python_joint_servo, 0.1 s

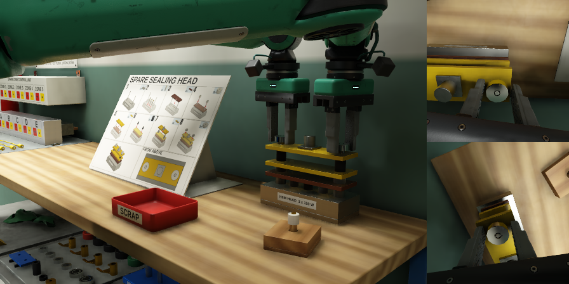R joints 98 23 -99 65 100 -87 -51, 739 -156 140, 0 0 -100, -100 -4 0, 38. L joints 101 4 -106 60 106 -83 57, 709 -22 140, 1 0 -100, -7 100 0, 38. Torso joints 556. Base. Camera 131 -698 278, 51 84 -17, 85 -52 -1
right.servo_j([1.711, 0.396, -1.735, 1.133, 1.737, -1.524, -0.891])
right.gripper.move(0.038)
left.servo_j([1.771, 0.075, -1.846, 1.047, 1.858, -1.443, 0.995])
left.gripper.move(0.038)
torso.move(0.556)
base.move(0.000, 0.000, 0.000)

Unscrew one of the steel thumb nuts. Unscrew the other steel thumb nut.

right.servo_j([1.722, 0.389, -1.758, 1.124, 1.756, -1.521, -0.389])
left.servo_j([1.756, 0.075, -1.817, 1.041, 1.828, -1.465, 0.495])
